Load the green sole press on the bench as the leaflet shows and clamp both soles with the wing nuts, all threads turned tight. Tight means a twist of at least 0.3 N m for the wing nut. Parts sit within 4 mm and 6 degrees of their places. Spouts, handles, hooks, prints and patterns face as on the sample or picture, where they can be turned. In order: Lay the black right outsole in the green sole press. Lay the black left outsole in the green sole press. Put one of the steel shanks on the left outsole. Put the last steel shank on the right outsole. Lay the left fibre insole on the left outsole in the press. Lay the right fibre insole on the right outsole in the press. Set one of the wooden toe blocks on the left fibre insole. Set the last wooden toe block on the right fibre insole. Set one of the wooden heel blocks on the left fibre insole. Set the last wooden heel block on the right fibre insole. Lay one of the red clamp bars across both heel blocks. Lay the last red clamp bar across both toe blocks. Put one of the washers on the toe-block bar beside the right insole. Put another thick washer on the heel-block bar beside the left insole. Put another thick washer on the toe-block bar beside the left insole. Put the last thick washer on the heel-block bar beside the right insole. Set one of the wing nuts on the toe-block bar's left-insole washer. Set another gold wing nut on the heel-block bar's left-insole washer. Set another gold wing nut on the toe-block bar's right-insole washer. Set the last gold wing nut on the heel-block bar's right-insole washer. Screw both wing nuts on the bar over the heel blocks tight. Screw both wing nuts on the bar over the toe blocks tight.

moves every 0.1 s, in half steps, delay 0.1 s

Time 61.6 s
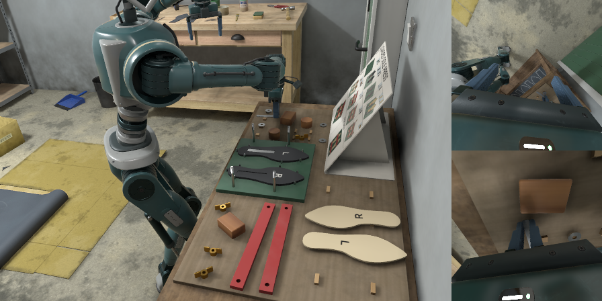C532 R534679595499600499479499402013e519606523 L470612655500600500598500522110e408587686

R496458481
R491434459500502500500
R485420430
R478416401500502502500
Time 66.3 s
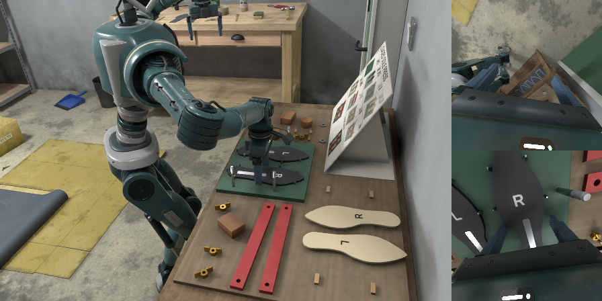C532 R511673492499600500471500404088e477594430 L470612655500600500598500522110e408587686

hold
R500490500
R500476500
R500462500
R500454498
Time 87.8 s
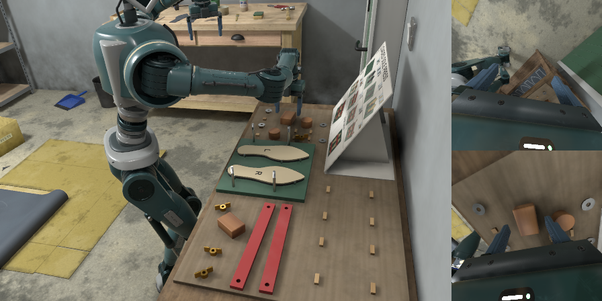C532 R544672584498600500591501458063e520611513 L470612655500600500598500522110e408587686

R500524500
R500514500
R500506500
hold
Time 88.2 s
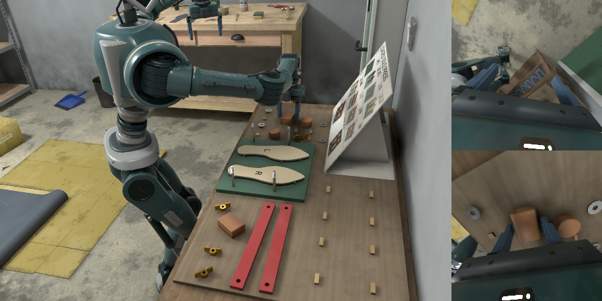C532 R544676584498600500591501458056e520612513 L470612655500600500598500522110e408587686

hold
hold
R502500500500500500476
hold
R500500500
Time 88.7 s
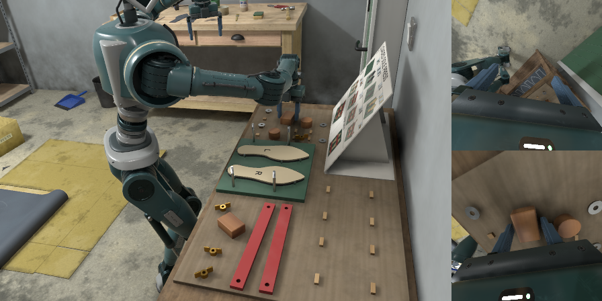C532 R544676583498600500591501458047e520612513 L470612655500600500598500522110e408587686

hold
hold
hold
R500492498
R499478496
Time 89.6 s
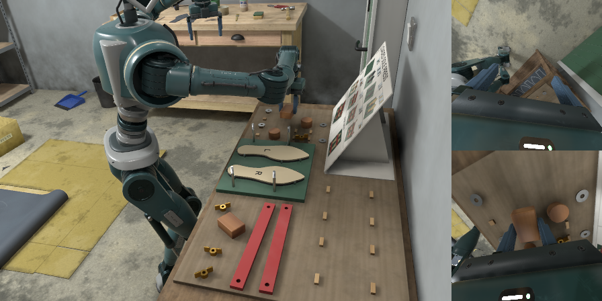C532 R542662575499600500591501460043e522606502 L470612655500600500598500522110e408587686

R480424387500492500500
R477438380498492502500
R477460378498492502500
R479482378498492500500
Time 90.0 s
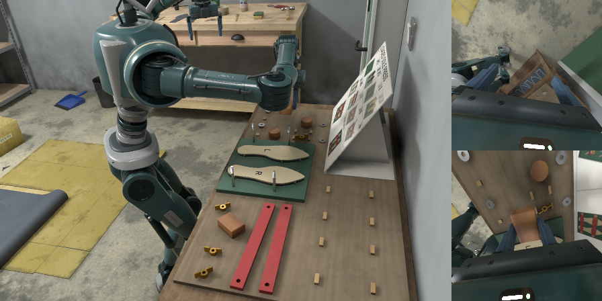C532 R538649549499600500594501465043e519601477 L470612655500600500598500522110e408587686

R479498378498492500500
R478504382500492502500
R482518401500494502500
R487538426
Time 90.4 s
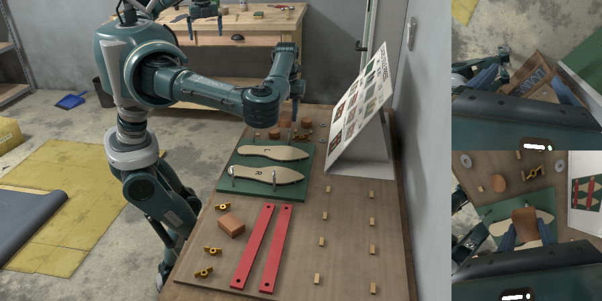C532 R534650525499600500595501470043e508600454 L470612655500600500598500522110e408587686

R492556455498498502500
R497566479e486510484
R501560494
R502540500
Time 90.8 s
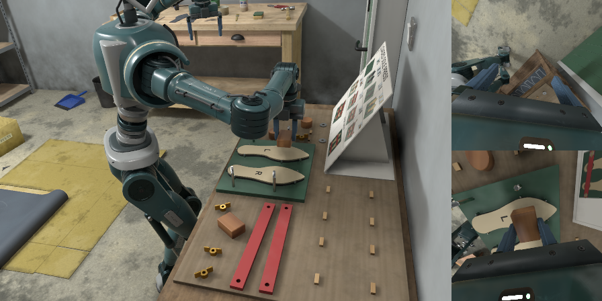C532 R532663518498600499596502471043e504602450 L470612655500600500598500522110e408587686

R500522500
R498510500
hold
hold
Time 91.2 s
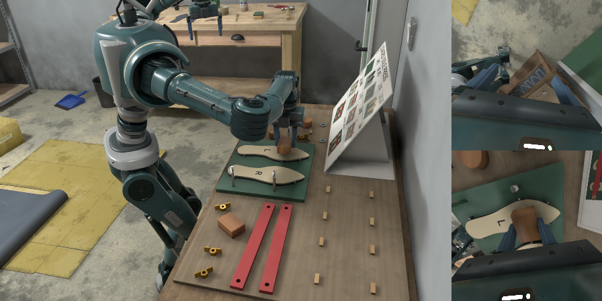C532 R532666519498600499596501471043e504603450 L470612655500600500598500522110e408587686

hold
R502500500
R502506500
R500510502500498500500
R500512502
R500512502
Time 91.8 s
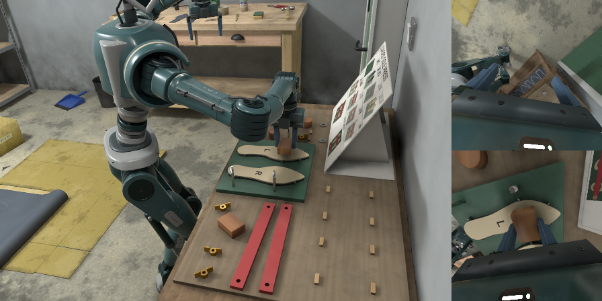C532 R532668519498600499596501472043e504604450 L470612655500600500598500522110e408587686

R500510502
R500510500
R500510500
hold
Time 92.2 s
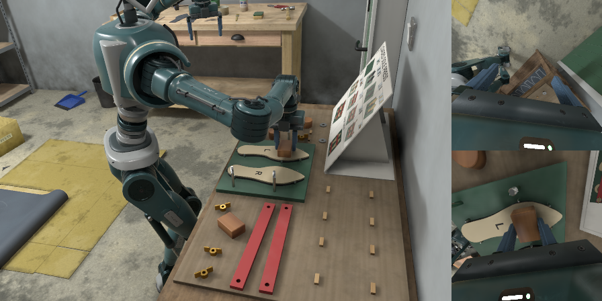C532 R532670519498600499596501472043e504605451 L470612655500600500598500522110e408587686

R500500500
hold
hold
hold
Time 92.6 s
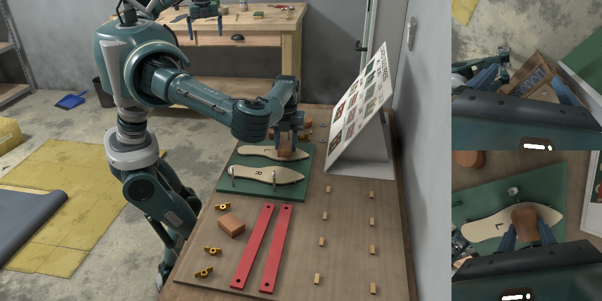C532 R532670519498600499596501472043e504605451 L470612655500600500598500522110e408587686

hold
hold
R500500500500500500535
hold
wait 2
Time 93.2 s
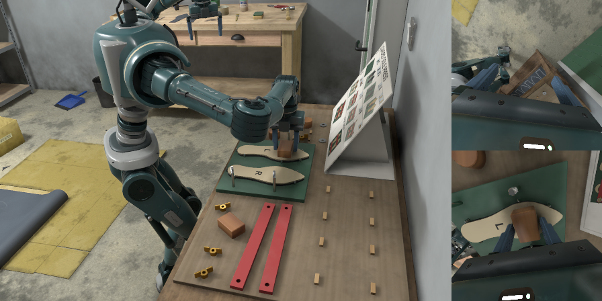C532 R532670519498600499596501472062e504605451 L470612655500600500598500522110e408587686

hold
hold
R500498500
R498486498
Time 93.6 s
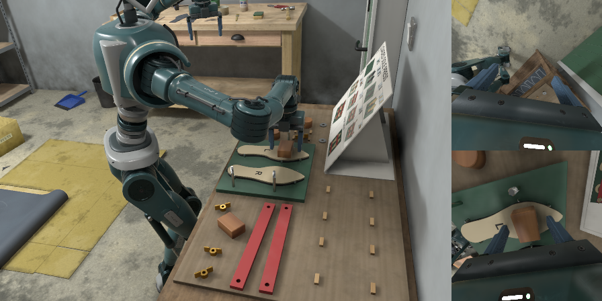C532 R532670519498600499596501472078e504605451 L470612655500600500598500522110e408587686

R495468491500502500500
R483446472500506500500
R468432446498512502500
R453434422498518504500
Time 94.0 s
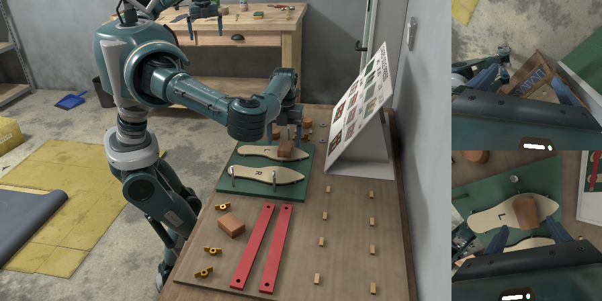C532 R529659513498600499594501467078e499600445 L470612655500600500598500522110e408587686

R443448404495524505500
R438470396493526505500
R437488393493524505500
R437500391493524505500
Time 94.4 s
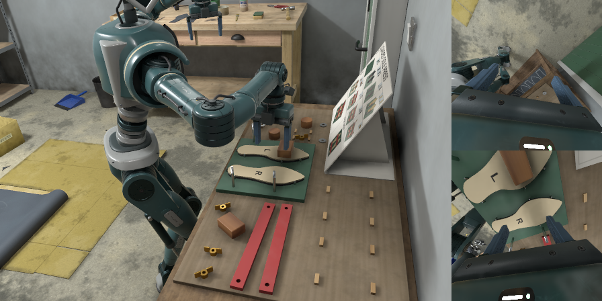C532 R516651490494600496587503450078e478593430 L470612655500600500598500522110e408587686

R437502391493526505500
R437504393493526505500e378470475
R439510394493524505500e377472485
R439528394493524505500e391472499
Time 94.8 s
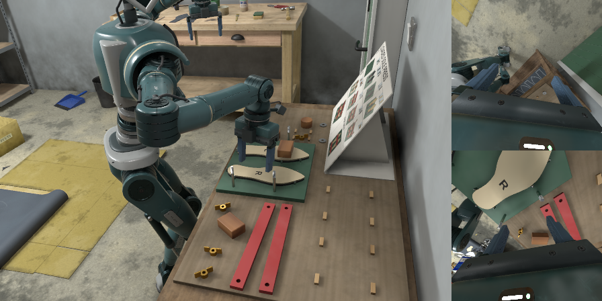C532 R502652467490599493575503434078e450586424 L470612655500600500598500522110e408587686

R440548396493524505500e403472504
R444562400494524503500
R450566413492520503500
R465550439494514501500
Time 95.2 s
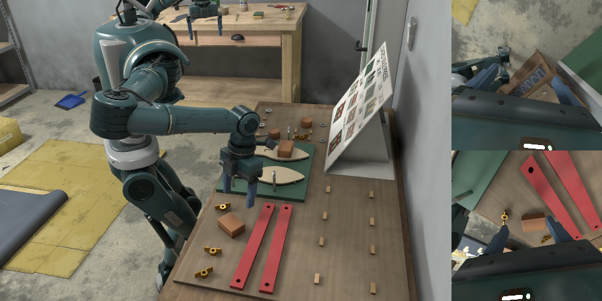C532 R490665445486598490563501422078e434580425 L470612655500600500598500522110e408587686

R478530463496508501500
R490514483498504500500
hold
hold
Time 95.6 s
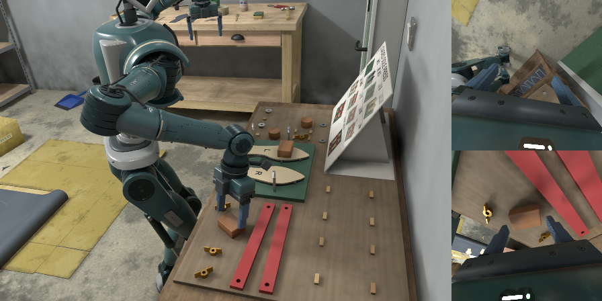C532 R487669440485598489560500420078e432579426 L470612655500600500598500522110e408587686

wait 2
R500506500
R500514502
R500524502
R500528502e514512498
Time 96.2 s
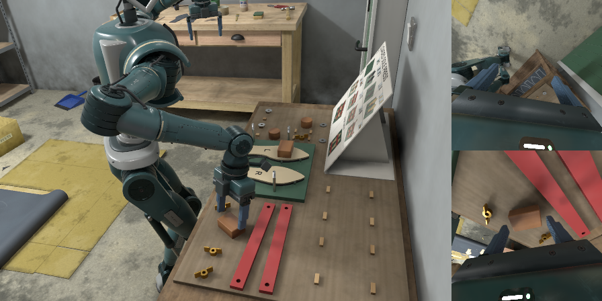C532 R487671441485598489560500420078e433580425 L470612655500600500598500522110e408587686

R500522502
R500512500
hold
R500502500
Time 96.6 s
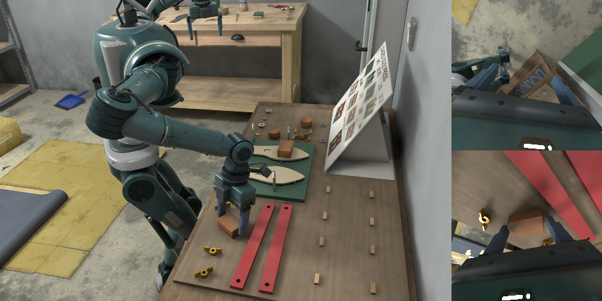C532 R487675441485598489560500420078e435581425 L470612655500600500598500522110e408587686

hold
hold
R500500500500500500476
hold
hold
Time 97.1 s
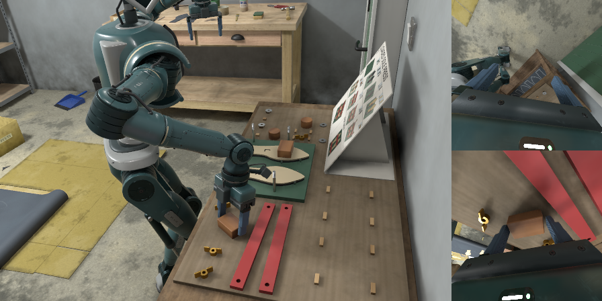C532 R487675441485598489560500420067e435581425 L470612655500600500598500522110e408587686

hold
R502492502
R502478502500502500500
R508458513500508500500
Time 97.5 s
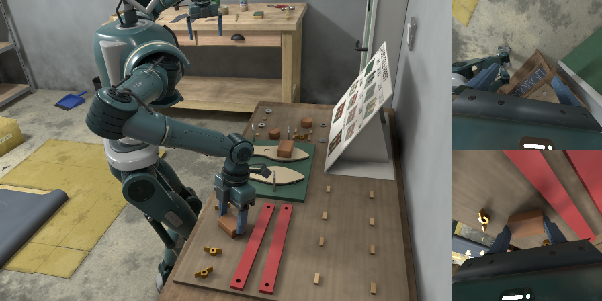C532 R487674441485598489560500420065e434581425 L470612655500600500598500522110e408587686

R522436531500516500500
R540422551500528498500e517514494
R553418573502540498500e544526489
R564426585502546498500e580528492
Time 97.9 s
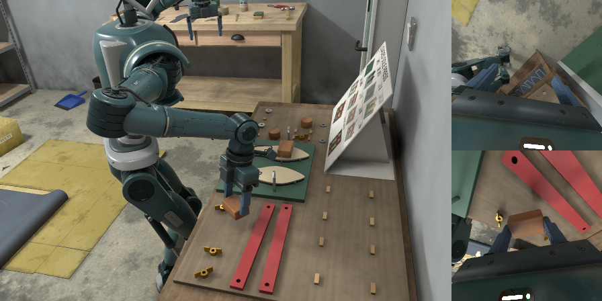C532 R493659449485599492545499411065e438583424 L470612655500600500598500522110e408587686

R568442589500550500500e597526494
R569462591500552500500e607528501
R568484589502550500500
R568498589502548500500
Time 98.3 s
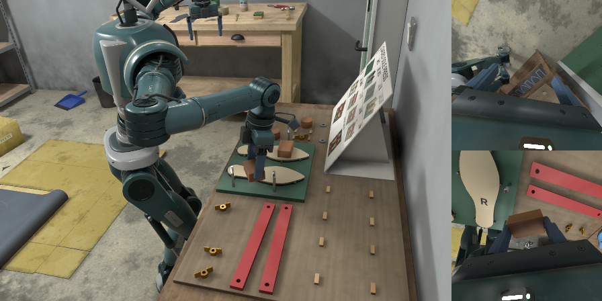C532 R508648469483599498510499400065e461589425 L470612655500600500598500522110e408587686

R566504587500548502500
R555518573500542502500
R542536554502530500500
R526554533502520500500
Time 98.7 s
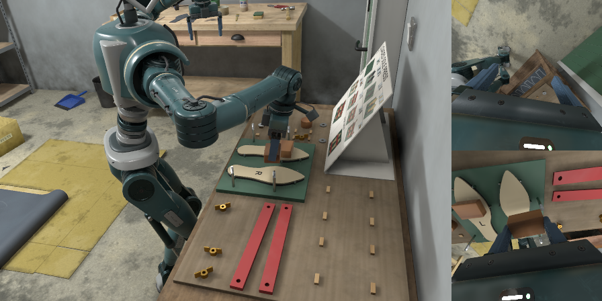C532 R521651486482598503477499403065e480594431 L470612655500600500598500522110e408587686

R512566514
R504562502
R500542500
R498522500
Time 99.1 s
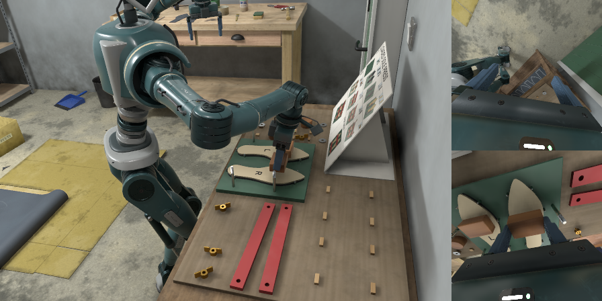C532 R523664489482598505471499404065e483597433 L470612655500600500598500522110e408587686

R500508500
hold
hold
R500500500
R500504500
